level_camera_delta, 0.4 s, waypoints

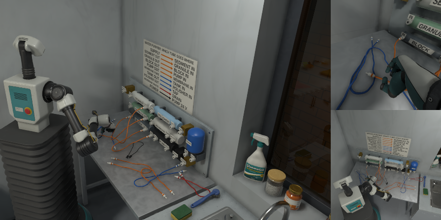R -385 1097 1851, -36 91 22, 52 0 86, 5, tips 18 32 107, 18 62 108, 7 43 74, -10 40 66, -21 39 59. Base. Camera 1970, 2 44 90, 100 -5 0

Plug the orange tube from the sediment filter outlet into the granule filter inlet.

R483524512500506500501t500499500i499500500m500501500r500500499l500500500 B500500500
